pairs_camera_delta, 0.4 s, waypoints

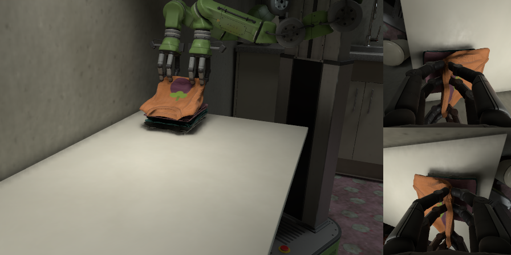R -92 -184 1358, -13 99 3, 34 1 94, 1, tips 20 -2 146, 18 14 147, -18 13 147, -18 -4 146. L 25 -167 1317, -8 98 16, -35 12 -93, 2, tips 16 6 146, 18 -12 146, -18 -12 146, -18 6 146. Base. Camera 426, 2 -94 -33

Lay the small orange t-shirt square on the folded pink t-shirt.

R: position x=+5 y=+12 z=+18 rotation rx=-0.1 ry=-0.1 rz=+0.1 grip=-1 thumb thumb_x=-1 thumb_y=+30 thumb_z=-21 index index_x=+0 index_y=-43 index_z=-29 middle middle_x=+0 middle_y=-44 middle_z=-30 ring ring_x=+0 ring_y=+39 ring_z=-30 | L: position x=+5 y=+13 z=+18 rotation rx=-0.8 ry=-0.3 rz=+0.4 grip=-2 thumb thumb_x=+2 thumb_y=-30 thumb_z=-20 index index_x=+0 index_y=+41 index_z=-28 middle middle_x=+0 middle_y=+41 middle_z=-28 ring ring_x=+0 ring_y=-40 ring_z=-31 | base forward=+0 left=+0 turn_left=+0.0
